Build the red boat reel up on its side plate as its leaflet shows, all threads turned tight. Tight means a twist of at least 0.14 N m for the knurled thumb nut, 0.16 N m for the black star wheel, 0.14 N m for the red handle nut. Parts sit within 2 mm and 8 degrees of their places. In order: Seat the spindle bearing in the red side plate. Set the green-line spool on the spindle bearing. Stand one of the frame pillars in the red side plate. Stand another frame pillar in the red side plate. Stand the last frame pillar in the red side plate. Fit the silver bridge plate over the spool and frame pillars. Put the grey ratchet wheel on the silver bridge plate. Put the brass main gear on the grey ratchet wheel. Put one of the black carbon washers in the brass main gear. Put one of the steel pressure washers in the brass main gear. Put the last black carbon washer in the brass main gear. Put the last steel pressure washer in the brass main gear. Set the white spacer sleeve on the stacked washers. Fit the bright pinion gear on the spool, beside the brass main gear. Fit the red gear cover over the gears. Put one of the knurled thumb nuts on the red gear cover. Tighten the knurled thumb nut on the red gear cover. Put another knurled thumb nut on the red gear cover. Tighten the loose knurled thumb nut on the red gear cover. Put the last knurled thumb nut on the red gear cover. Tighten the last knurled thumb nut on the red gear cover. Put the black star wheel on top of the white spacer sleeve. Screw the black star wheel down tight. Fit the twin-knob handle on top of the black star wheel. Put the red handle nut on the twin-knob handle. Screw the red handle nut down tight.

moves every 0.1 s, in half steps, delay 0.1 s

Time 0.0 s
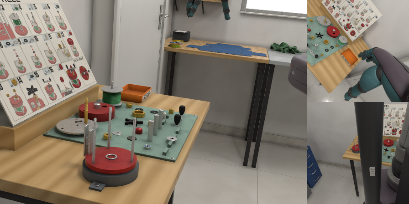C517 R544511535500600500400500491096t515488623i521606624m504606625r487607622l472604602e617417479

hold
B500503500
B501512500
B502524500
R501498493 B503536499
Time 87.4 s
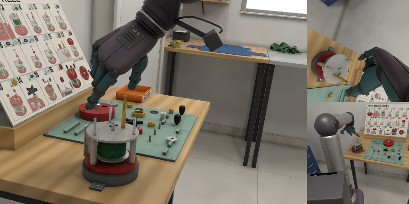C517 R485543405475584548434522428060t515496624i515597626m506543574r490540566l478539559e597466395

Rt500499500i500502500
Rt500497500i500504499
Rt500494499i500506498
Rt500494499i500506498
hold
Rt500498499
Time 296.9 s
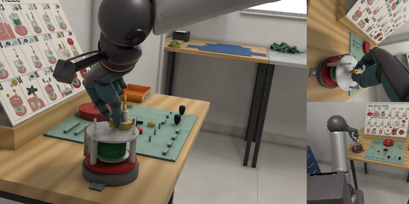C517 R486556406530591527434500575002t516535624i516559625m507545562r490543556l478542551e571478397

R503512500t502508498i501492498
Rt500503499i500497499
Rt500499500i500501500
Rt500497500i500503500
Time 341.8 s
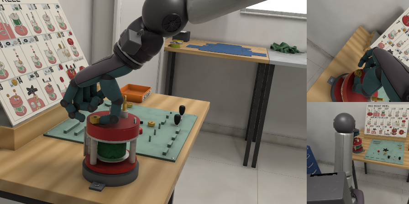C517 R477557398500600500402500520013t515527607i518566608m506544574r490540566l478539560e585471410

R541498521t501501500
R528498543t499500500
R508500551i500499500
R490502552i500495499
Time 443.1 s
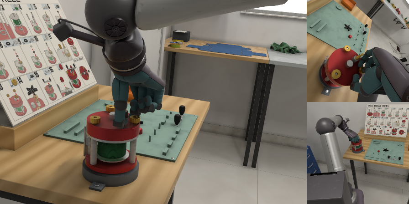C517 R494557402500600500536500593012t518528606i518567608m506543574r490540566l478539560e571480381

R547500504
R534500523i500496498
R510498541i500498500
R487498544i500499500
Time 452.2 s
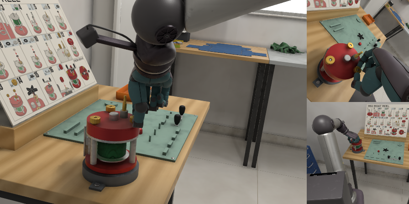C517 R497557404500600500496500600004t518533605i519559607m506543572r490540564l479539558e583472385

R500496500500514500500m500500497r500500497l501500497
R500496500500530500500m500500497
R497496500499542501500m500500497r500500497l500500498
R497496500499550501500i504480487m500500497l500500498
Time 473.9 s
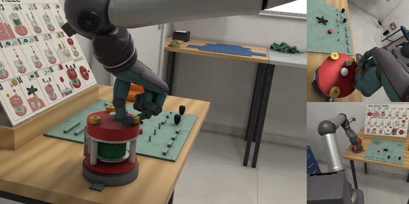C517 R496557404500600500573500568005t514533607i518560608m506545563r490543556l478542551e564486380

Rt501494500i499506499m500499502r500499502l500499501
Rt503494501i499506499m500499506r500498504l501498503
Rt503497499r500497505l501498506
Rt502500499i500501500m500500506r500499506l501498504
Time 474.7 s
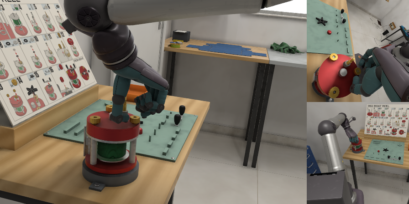C517 R496555404500600500574500568019t517523606i517570607m506544573r490540564l479539557e564486380

R501416547500472500500l500500502
R501434566500462500500
R501462578500454500500
R500488585500450500500
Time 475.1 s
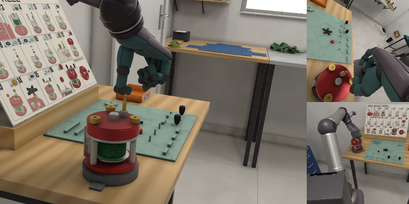C517 R496543411500600500563500578020t517523606i517571607m506544574r490541566l478539559e568483382

R501506586500448500500
R501518586500446500500
R501526586501446501500
R500534588501446501500
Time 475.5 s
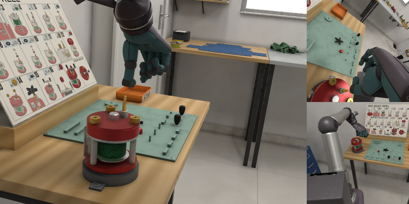C517 R496544424500600499539500592020t517523606i517571607m506544574r490541566l478539559e573478386

R498540586501448501500
R500544588500448500500
R500546585500448500500
R501548586501446501500
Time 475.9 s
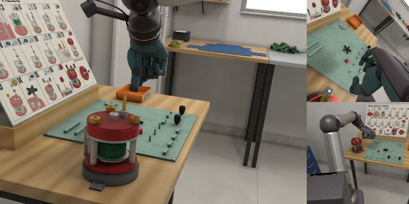C517 R495550437500600500512500599020t517523606i517571607m506544574r490541566l478539559e578474391

R501550586501446501500
R500550588501446501500
R500552588499448501500
R500554588499448501500
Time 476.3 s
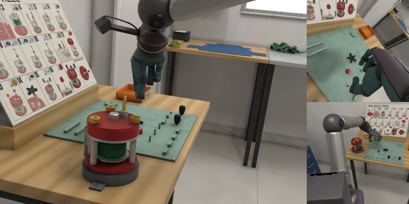C517 R495558450501600500483500599020t517523606i517571607m506544574r490541566l478539559e580473396

R501556586500448503500
R501558586501448501500
R500558582501450501500
R500558576501454501500
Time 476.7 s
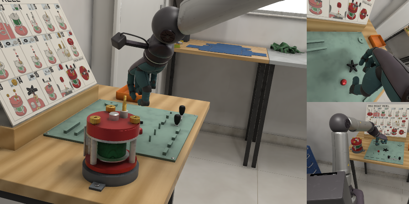C517 R495566463501600500457501590020t517523606i517571607m506544574r490541566l478539559e580473403

R500554562500462503500
R501548547500472503500
R501538530499482501500
hold
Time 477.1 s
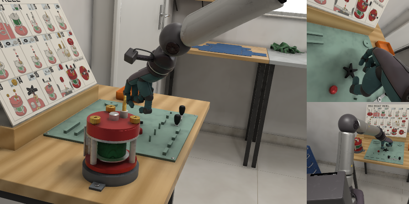C517 R495575473501600500440500580020t517523606i517571607m506544574r490541566l478539559e578475413

R501512507
hold
R501500501
hold
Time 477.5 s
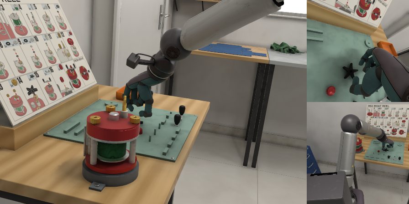C517 R495577474501600500438501578020t517523606i517571607m506544574r490541566l478539559e577476416

hold
hold
hold
R504498499
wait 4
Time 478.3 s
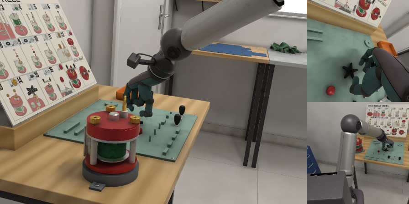C517 R495577474500600500438501578020t517523606i517571607m506544574r490541566l478539559e577476416

R500516497501498501500
R500530497
R500538497
R500534497
R501524499
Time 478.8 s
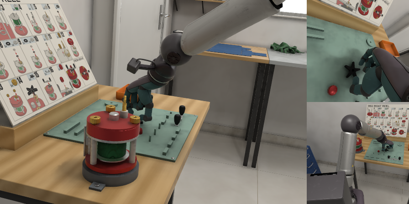C517 R495580474500600500437500578020t517523606i517571607m506544574r490541566l478539559e575477416

hold
hold
Rt500505500i500495500
hold
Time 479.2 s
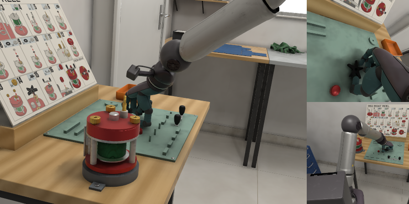C517 R495583474500600500437500578020t517523606i517571607m506544574r490541566l478539559e574478416

hold
Ri501495500
Ri501495500
Rt501502500m500500501
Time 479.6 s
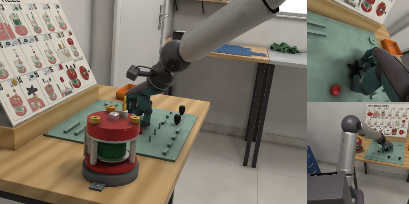C517 R495583474500600500437500578013t517528606i517566608m506544574r490541566l478539559e574478416

Rt500503500i500495500
Rt500501499i500499499
Rt500503498i500496498m500500497r500500497l501500498
hold
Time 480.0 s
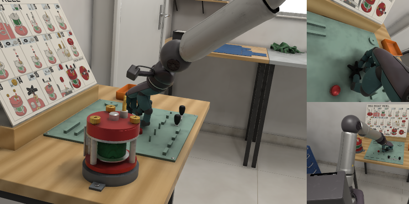C517 R495583474500600500437500578011t517528607i518563608m506544574r490541566l478539559e574478416

Rt501504499i501495498m500500497r500500497l501500497
Rm500500497r500500497
Rt500502499i501496499m500500497l500500498
Rm500500497r500500497l500500498
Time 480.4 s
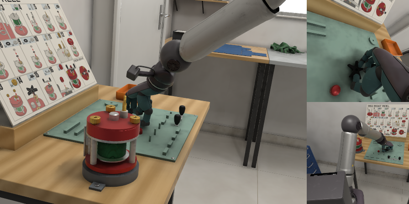C517 R495583474500600500437500578010t518529607i518563608m506544571r490540562l479539557e574478416

Rm500500497r500501498l500501498
Ri500495498
hold
hold
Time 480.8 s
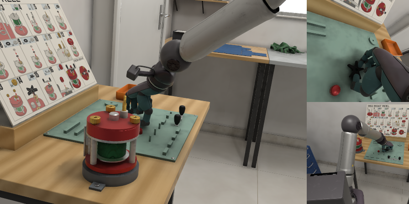C517 R495583474500600500437500578010t518529607i518563608m506544567r490541560l479540554e574478416

R501482496i501495498
R501466490
R500442472r500501499l500500499e534476489
R499428453e544470476
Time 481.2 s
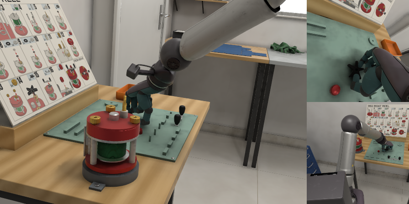C517 R495582473500600500437500578010t518529607i518563608m506544567r490541559l479540554e575478415

R499418428
R498412407t499503498m500500499
R498412393
R496414385l500501500
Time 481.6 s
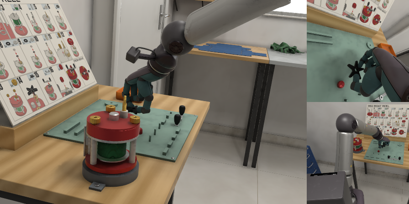C517 R494570464500600500437500578010t518529607i518563608m506544566r490542559l478540553e582473410

R498418381i501494497r499500499
R496420380m500500499l500501499
R498422378
R496424377
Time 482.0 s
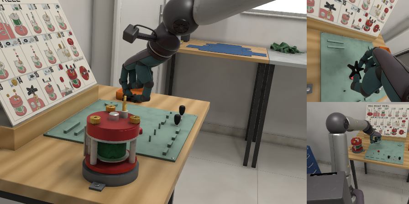C517 R493558446500600500437499578010t517529607i518563608m506544565r490542558l478541553e590468402

R496428374
R498436376
R498450384
R498464398
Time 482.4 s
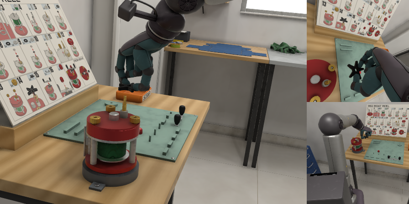C517 R492546427500600500437499578010t517529607i518563608m506544565r490542558l478541552e596466398

R498488424
R500504449
R502512473
hold
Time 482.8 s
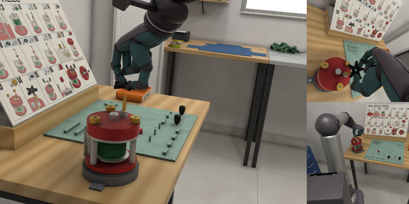C517 R492543414500600500437499578010t517529607i518563608m506544565r490542558l478541552e597466395

hold
R501500499
hold
hold
R501500501
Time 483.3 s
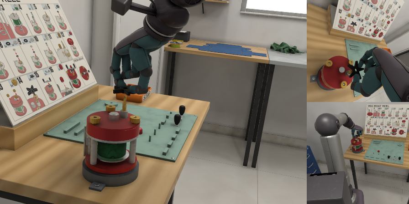C517 R492544412500600500437500578010t517529607i518563608m506544565r490542558l478541552e596466395

R500504503
R501506504
R501510504
R503512503
R501514501
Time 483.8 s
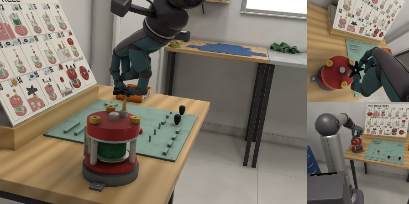C517 R491545412500600500437500578010t517529607i518563608m506544565r490542558l478541552e596466395

R501516501
R501516501
R501516501
R503516500
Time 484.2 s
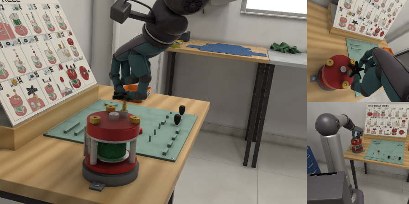C517 R491547412500600500437500578010t517529607i518563608m506544565r490542558l478541552e595467395

R503514500
R501514501
R501514501
R501516501
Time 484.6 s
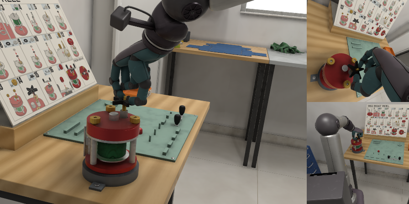C517 R492550412500600500437500578010t517529607i518563608m506544565r490542558l478541552e594467394

R501498501t499501499i500497499
Rt500500501i500501501
Rt500497501i499504501
Rt500495501i499505501
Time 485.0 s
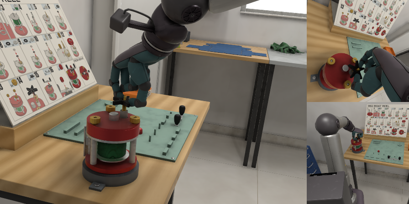C517 R491550412500600500437500578009t517529606i518563608m506544565r490542558l478541552e594467394

Rt500492500i499508500m500500502r500500502l500500502
Rt500496500i499506500m500499506r500500503l501498503
Ri500503499m500500506r500499504l500499503
Rm500500506r500500504l501498503
